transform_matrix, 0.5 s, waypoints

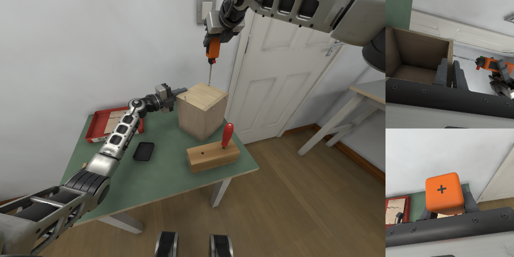R 698 -41 356, 72 28 -64, 36 -93 0, 42. L 633 67 179, 62 -78 0, 0 0 100, 12. Base. Head 3 46. Camera 119 4 476, 70 3 -71, 5 -100 0
right matrix: 0.593 0.362 0.720 0.698 0.233 -0.932 0.277 -0.041 0.771 0.004 -0.637 0.356; gripper: 0.042
left matrix: 0.785 0.003 0.620 0.633 0.620 -0.002 -0.785 0.067 -0.001 1.000 -0.003 0.179; gripper: 0.012
base: 0.000 0.000 0.000
head: 0.049 0.798

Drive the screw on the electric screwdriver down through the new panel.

right matrix: 0.628 0.354 0.693 0.698 0.242 -0.935 0.258 -0.041 0.740 0.006 -0.673 0.332; gripper: 0.032
left matrix: 0.788 0.006 0.615 0.633 0.615 0.000 -0.788 0.066 -0.005 1.000 -0.003 0.179; gripper: 0.000
